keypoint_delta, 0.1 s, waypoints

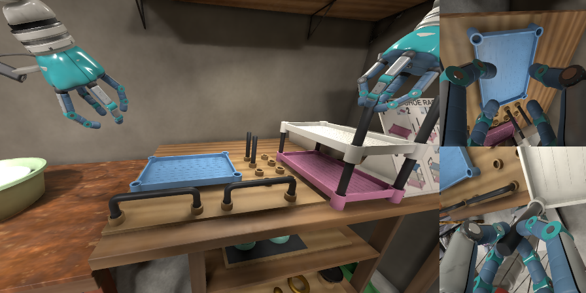R 309 18 309, -44 89 9, 47 32 -82, 13, tips 0 -13 122, 14 0 122, 0 13 123, -12 0 122. L -246 43 330, 9 87 49, -85 -19 49, 50, tips 0 31 123, 32 0 123, 0 -31 124, -32 0 123. Base. Head -21 20. Camera 279, 0 34 94, 100 0 0

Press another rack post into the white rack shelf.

R505492499504503490491495512t500526481i464500470m500463469r534500471 L499500500505501498498498502t500500500i501500500m500500500r500500499 B500500499 E500500
